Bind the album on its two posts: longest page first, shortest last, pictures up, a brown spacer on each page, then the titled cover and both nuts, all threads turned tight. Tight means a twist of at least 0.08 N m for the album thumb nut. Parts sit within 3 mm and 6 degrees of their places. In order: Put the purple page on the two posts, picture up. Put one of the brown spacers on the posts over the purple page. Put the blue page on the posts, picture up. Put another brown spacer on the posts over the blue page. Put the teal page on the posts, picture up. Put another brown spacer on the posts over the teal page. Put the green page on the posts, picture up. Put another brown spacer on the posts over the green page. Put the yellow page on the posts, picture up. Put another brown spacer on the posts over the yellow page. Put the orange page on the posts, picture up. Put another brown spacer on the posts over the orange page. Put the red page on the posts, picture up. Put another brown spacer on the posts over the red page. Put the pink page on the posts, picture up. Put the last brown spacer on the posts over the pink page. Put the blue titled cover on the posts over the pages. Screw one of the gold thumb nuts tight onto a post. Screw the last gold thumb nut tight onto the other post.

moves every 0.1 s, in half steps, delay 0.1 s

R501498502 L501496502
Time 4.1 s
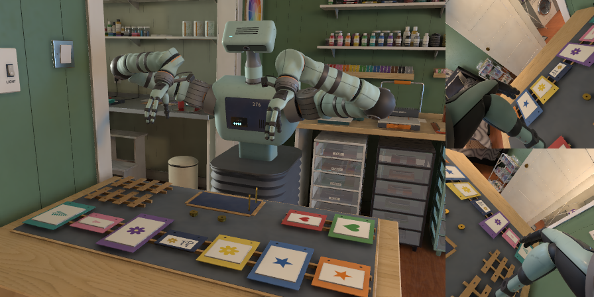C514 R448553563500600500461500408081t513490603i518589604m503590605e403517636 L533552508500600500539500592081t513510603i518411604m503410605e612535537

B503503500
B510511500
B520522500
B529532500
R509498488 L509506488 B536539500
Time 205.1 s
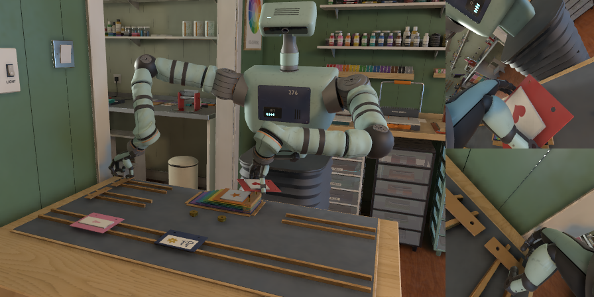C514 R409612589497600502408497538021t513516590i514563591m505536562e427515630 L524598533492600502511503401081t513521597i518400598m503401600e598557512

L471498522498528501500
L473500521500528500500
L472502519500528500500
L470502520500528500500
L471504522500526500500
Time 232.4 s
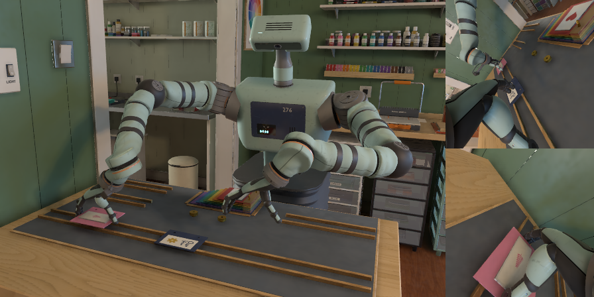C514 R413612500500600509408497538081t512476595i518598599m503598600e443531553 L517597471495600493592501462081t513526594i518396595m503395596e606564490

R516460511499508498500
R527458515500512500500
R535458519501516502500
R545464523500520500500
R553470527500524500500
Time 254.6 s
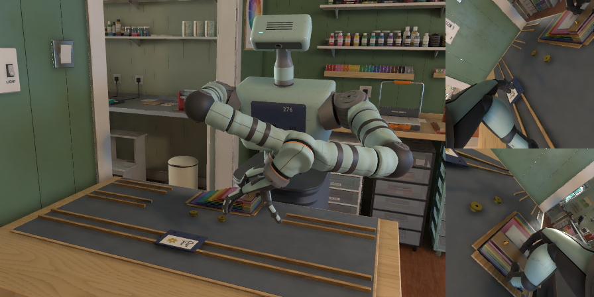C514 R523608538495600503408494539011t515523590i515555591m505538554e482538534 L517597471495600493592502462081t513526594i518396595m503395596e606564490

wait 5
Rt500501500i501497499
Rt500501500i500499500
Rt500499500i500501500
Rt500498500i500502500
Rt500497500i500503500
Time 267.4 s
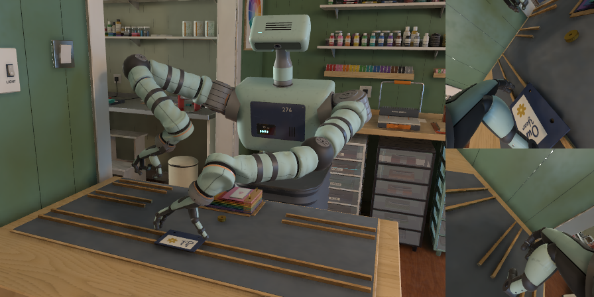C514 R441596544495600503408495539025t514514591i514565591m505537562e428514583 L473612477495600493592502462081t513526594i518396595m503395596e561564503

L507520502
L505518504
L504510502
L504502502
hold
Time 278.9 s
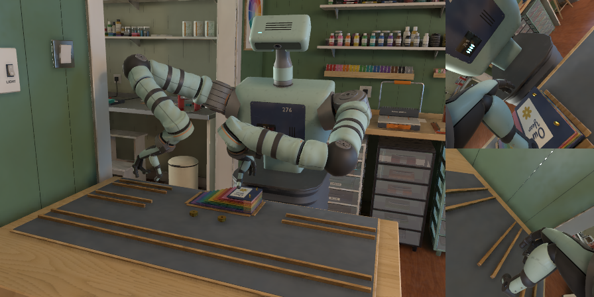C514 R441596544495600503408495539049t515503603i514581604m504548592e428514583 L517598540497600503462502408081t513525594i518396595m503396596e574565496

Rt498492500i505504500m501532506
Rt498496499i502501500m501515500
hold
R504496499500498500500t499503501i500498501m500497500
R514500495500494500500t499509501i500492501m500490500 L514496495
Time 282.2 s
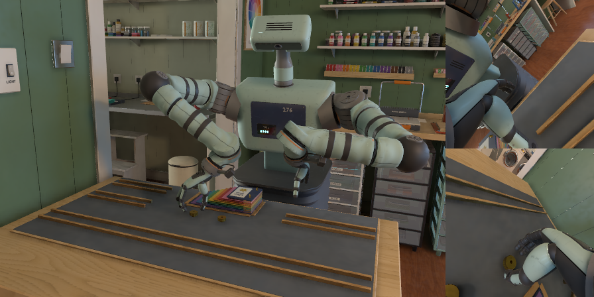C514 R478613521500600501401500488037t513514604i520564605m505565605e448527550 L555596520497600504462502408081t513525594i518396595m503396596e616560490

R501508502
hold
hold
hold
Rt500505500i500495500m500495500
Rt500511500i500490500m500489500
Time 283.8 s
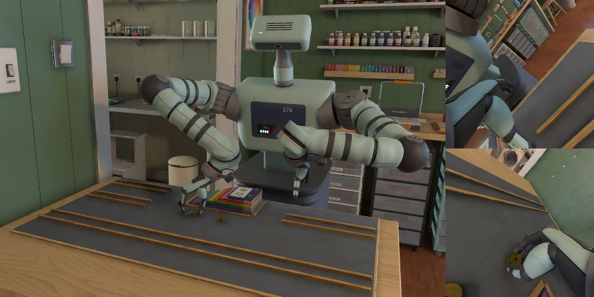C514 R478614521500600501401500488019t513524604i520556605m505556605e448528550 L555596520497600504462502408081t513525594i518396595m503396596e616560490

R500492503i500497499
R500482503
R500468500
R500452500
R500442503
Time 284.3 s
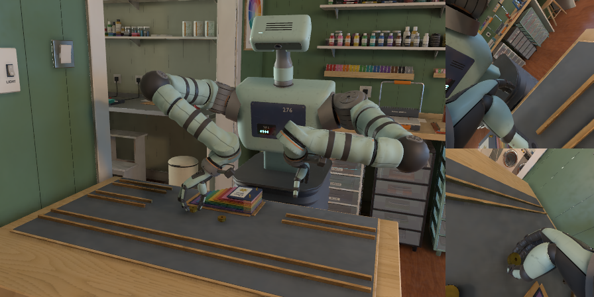C514 R478608521500600500401500488020t513524604i520556605m505556605e447523551 L555596520497600504462502408081t513525594i518396595m503396596e616560490

R500440503
R500448503
R501464502500500500500
R501478502t501508498i499496499
Rt501509498m500496499
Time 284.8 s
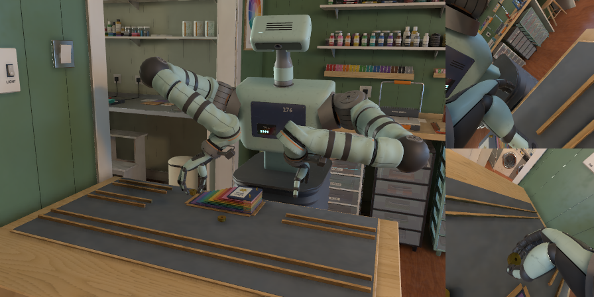C514 R478597521500600500401500488019t513524604i520556605m505556605e447515555 L555596520497600504462502408081t513525594i518396595m503396596e616560490

Ri499495499
Rt501510498m500495499
hold
R505496504500498500500
R516494505500494500500
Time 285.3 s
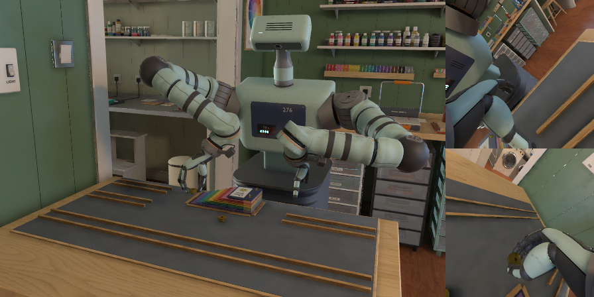C514 R478597521500600500401500488019t513524604i520556605m506555605e447515555 L555596520497600504462502408081t513525594i518396595m503396596e616560490

R534492509500488500500
R554492514500480500500e524504479
R568490516500474500500t501506498i500496499m500497499
R577490519499470498500
R573494517499472498500
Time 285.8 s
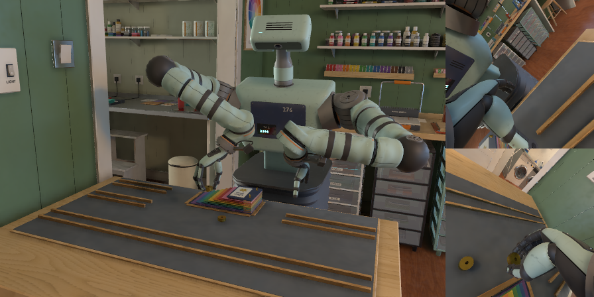C514 R494595524500600500405500468019t513524604i520556605m506555605e455514549 L555596520497600504462502408081t513525594i518396595m503396596e616560490

R559498515500476500500t500507498
R539504511502484499500
R519508505502492499500
R507506502
hold
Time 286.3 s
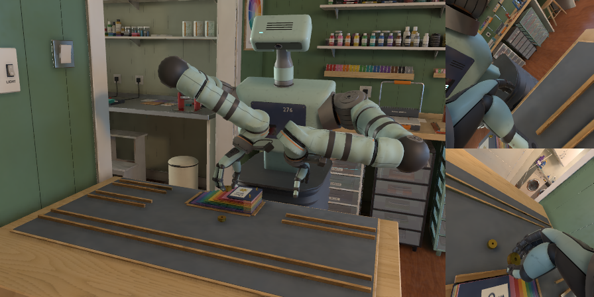C514 R503597526500600501410500456019t513524604i520556605m506555605e462515544 L555596520497600504462502408081t513525594i518396595m503396596e616560490

R500498503
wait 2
B497502500
B486508500
L502496503 B472515500
B461520500
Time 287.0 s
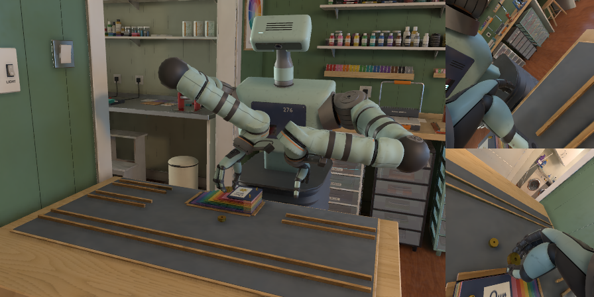C514 R504598527501600501410501456019t513524604i520556605m506555605e465515546 L556597520498600504462503408081t513525594i518396595m503396596e618560492

B455523500
B457523500
B465519500
B478511500
hold
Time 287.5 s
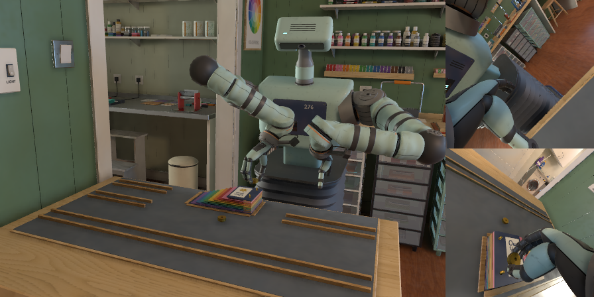C514 R527596545500600500410500456019t513524604i520556605m506555605e485515563 L579596538496600503462502408081t513525594i518396595m503396596e638560509

hold
hold
hold
hold
hold
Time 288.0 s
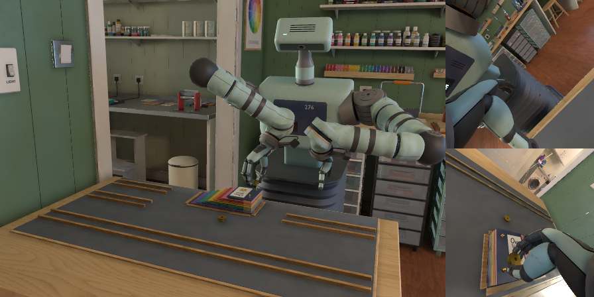C514 R525597544500600501410501456019t513524604i520556605m506555605e485515563 L577596538497600504462502408081t513525594i518396595m503396596e638560509

hold
hold
hold
hold
R501494504 L501494504
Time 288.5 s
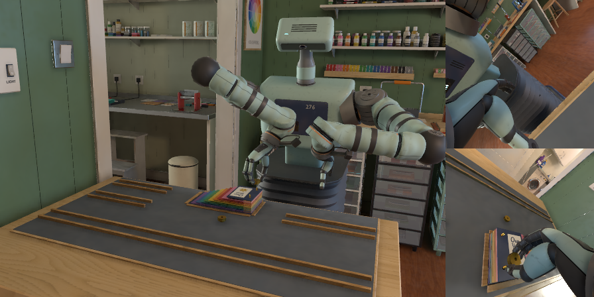C514 R526597544500600501410501456019t513524604i520556605m506555605e485515563 L578596538497600504462502408081t513525594i518396595m503396596e638560509

R501482504e509474506 L501484504e501472502
R500468503498500501500e518446514 L500468503498500501500e504442505
R500454503t501506499m499497499e522430519 L501454504e503426510
R501446504e520426523 L501446504e501424512
R501442504e515426523 L500442503e499426511
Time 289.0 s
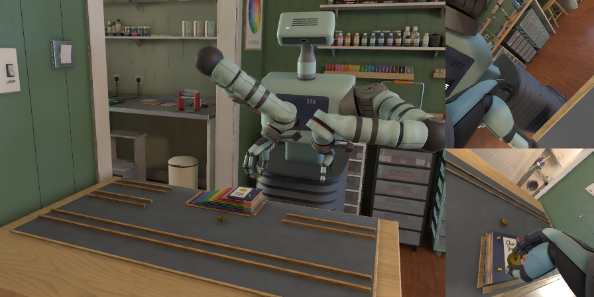C514 R526589545499600500410499456019t513524604i520556605m505555605e490500567 L578589538496600503462501408081t513525594i518396595m503396596e639544510

R500452503e512440519 L500452500e499440511
R499460498e511452514 L500462500e500450513
R499460498e511452514 L498462501e499450511
R500460503e511452514 L500460503e499450511
R500462503e511454511 L500460503e499454511
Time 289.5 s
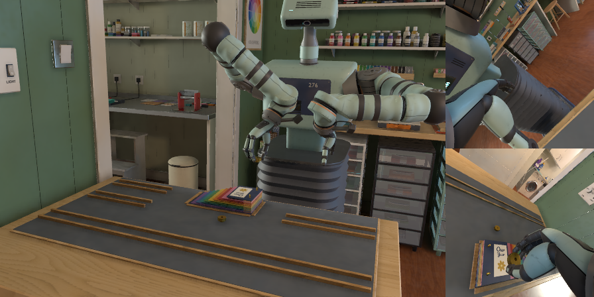C514 R526577545500600500410500456019t513524604i520556605m505555605e493485572 L578577538497600503462502408081t513525594i518396595m503396596e639529513

R500464503e513454510 L500462503e497454512
R500472503e515458506 L501472502e497460512
R498486501502500499500e512474503 L500486500502500499500e498476507
Re506492501
hold
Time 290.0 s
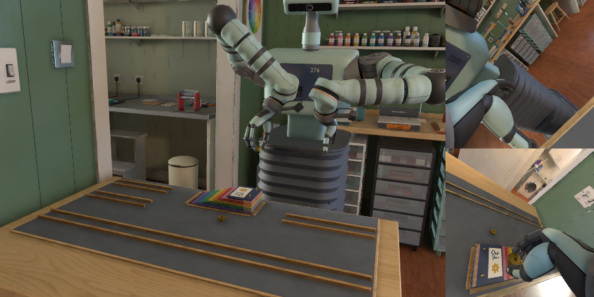C514 R526571545500600501410500456019t513524604i520556605m505555605e497476573 L578570538497600504462502408081t513525594i518396595m503396596e639521516

L498496501
hold
hold
R501504504
R502520503
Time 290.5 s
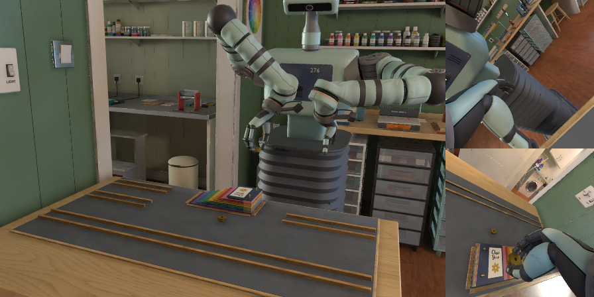C514 R526571545500600501410500456019t513524604i520556605m505555605e497477573 L578570538497600504462502408081t513525594i518396595m503396596e639521516

R501544502497500500500
R500568503
R501578504t500508498
R502580506t500509498i499495499m500496499
R502562506t500510498
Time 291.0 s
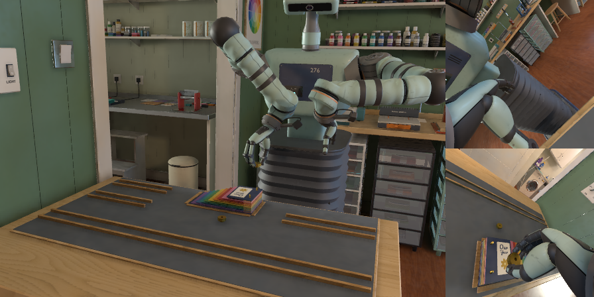C514 R526588545500600500410500456019t513524604i520556605m505555605e501491566 L578570538497600504462502408081t513525594i518396595m503396596e639520516

R501538504
R500518503t501510497i499494498m500495498
Rt501507498i499495499m500496499
hold
hold
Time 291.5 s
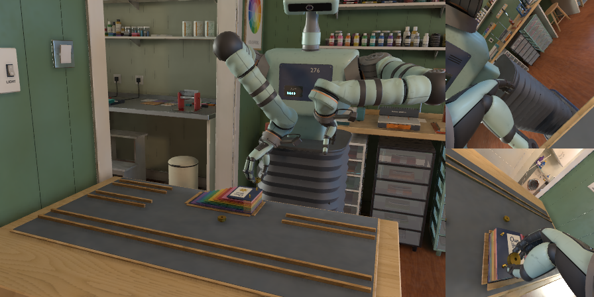C514 R526596545500600500410500456019t513524604i520556605m505555605e502496564 L578570538497600504462502408081t513525594i518396595m503396596e639520516

R501502504
R501510504
R501512504
R501512504
R501508504
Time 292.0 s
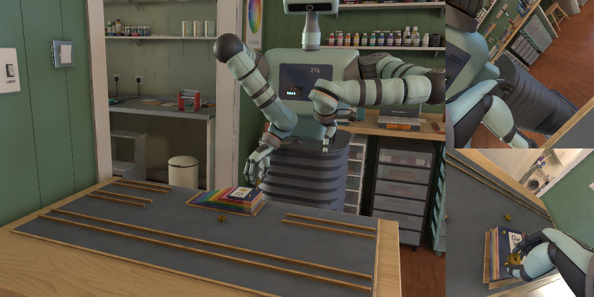C514 R527599546500600500410500456019t513524604i520556605m505555605e502499564 L578570538497600504462502408081t513525594i518396595m503396596e639520516

R500504503
R498504504
R500504503
R500502503
R500502503
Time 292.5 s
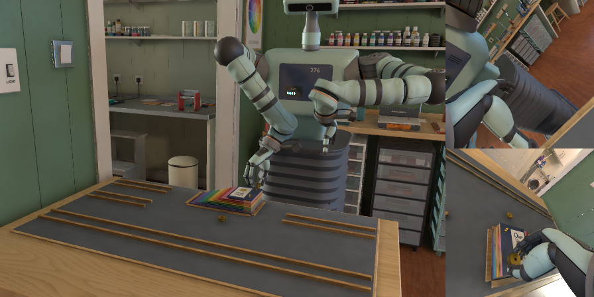C514 R527601546500600500410500456019t513524604i520556605m505555605e503500563 L578570538497600504462502408081t513525594i518396595m503396596e639520516

R500502503
R498502501
hold
hold
R500498500498504501500
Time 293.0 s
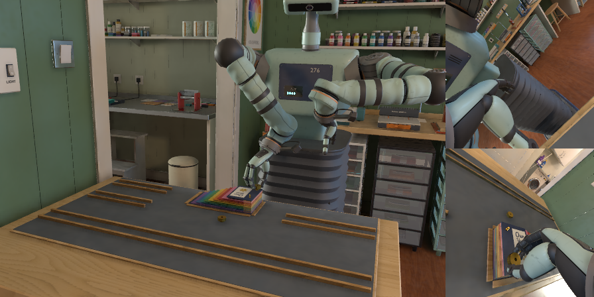C514 R527602546500600500410500456019t513524604i520556605m505555605e503501563 L578570538497600504462502408081t513525594i518396595m503396596e639520516

R499498498498514501500
R499498498499548498500
R497498500499582498500t500510498
R498498501500596500500t501511497
R498498501500600500500t502513497m500496498
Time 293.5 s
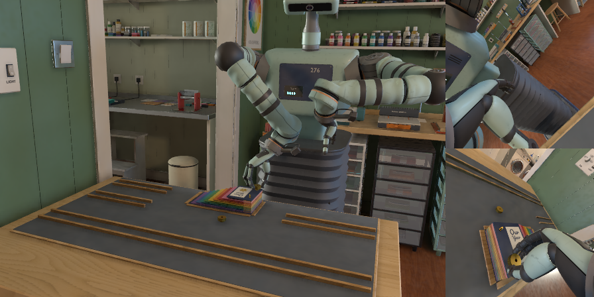C514 R527602545500600499401500489019t512523604i520554605m505555605e503505563 L578570538497600504462502408081t513525594i518396595m503396596e639520516

R500498503499602498500t503512497e478548504
R500498503499602498500i500496499m500495498
R498498504502600499500
R498498504500600497500
R500498503499600498500
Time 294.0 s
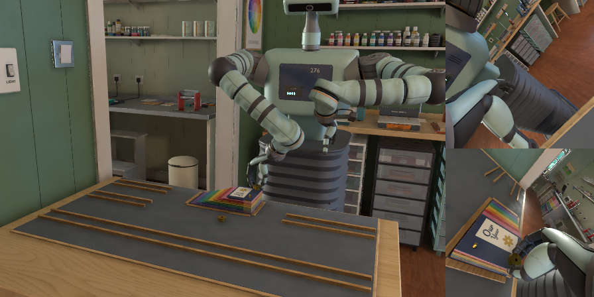C514 R527602545500600500433500575018t511524604i520555605m505555605e497516564 L578570538497600504462502408081t513525594i518396595m503396596e639520516

R500498503500598500500
R500498503500598500500
R498498504499598498500
R498498504499600498500e433554554
R500498503499600498500
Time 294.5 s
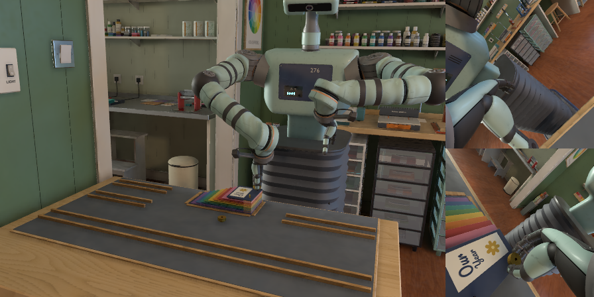C514 R527602545500600499531501595018t512524604i521555605m505555605e479531575 L578570538497600504462502408081t513525594i518396595m503396596e639520516

R500498503499600498500
R501498504500592500500
R500498503500558500500
R501498502499520498500
Rt504510497i498494498
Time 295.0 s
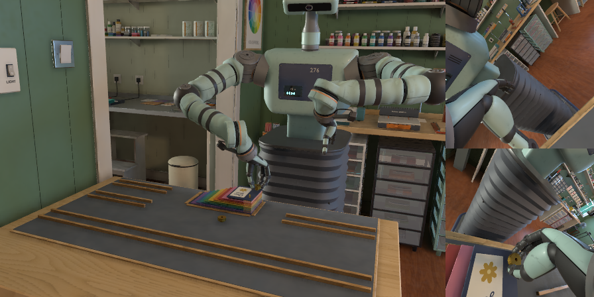C514 R526602545500600500587500550018t512524604i521555605m505555605e468539589 L578570538497600504462502408081t513525594i518396595m503396596e639520516

hold
hold
hold
R502498503
hold
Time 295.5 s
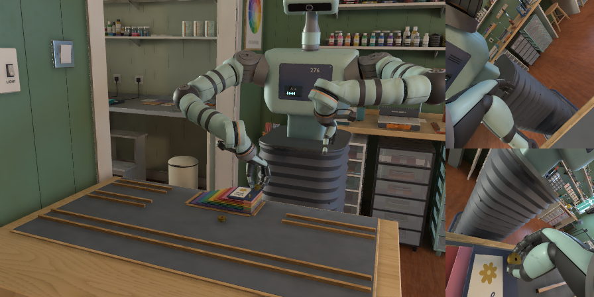C514 R527602545500600499587500550018t513524604i520555605m505554605e468539589 L578570538497600504462502408081t513525594i518396595m503396596e639520516

R502498503
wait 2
R502500503500496500500t500506499i500498500m500498500
R502500503500486500500t500501500i500501500m500501500
R500500503501452502500t500499500
R500500503501418502500t500499500i500502500m500502500
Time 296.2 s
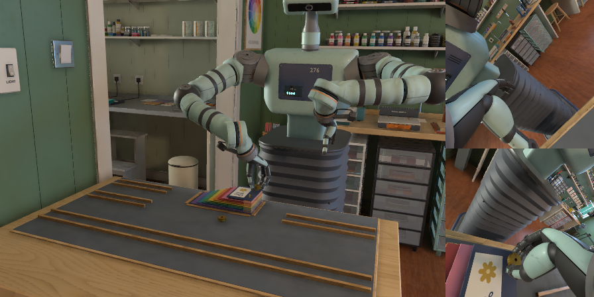C514 R527602546500600499581500558020t513522605i520555605m505555605e468539588 L578570538497600504462502408081t513525594i518396595m503396596e639520516

R501498502500404500500t500498500i500502500m500502500
R503496500500400500500t500498500i500503500m500503500
R501494502500400503500t500498500i500502500
R500494503500400503500m500503500
R500496503500400503500i500501500
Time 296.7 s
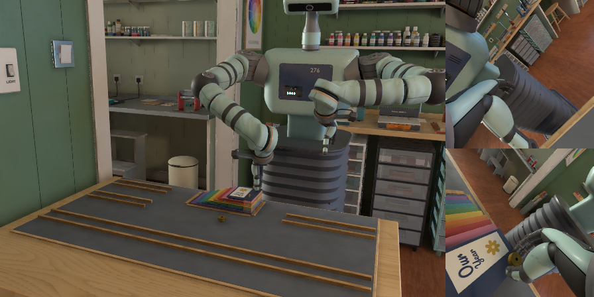C514 R527603545500600500494500600026t513520605i520559605m505559605e488525569 L578570538497600504462502408081t513525594i518396595m503396596e639520516

R500496503500400503500i500501500
R498496501500400500500t499499500
R498496501500400500500i500501500m501500500
R500496503501400502500
R500498503501400502500e522466493
